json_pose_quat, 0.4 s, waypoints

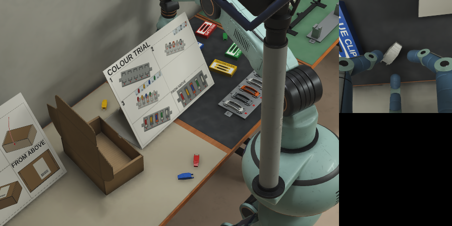R 616 -236 838, 0 0 -100, 58 81 0, 44, tips 0 -30 147, 26 14 147, -26 15 147. Base. Camera -415 1060 2131, 44 -55 -71, -78 -62 0
{"arm": {"position": [0.616, -0.236, 0.838], "rotation": [0.003, -0.307, -0.952, -0.001], "gripper": 0.044, "thumb": [0.000, -0.030, 0.147], "index": [0.026, 0.014, 0.147], "middle": [-0.026, 0.015, 0.147]}, "base": [0.000, 0.000, 0.000]}

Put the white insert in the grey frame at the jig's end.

{"arm": {"position": [0.615, -0.240, 0.828], "rotation": [0.012, -0.354, -0.935, -0.002], "index": [0.025, 0.014, 0.147]}}
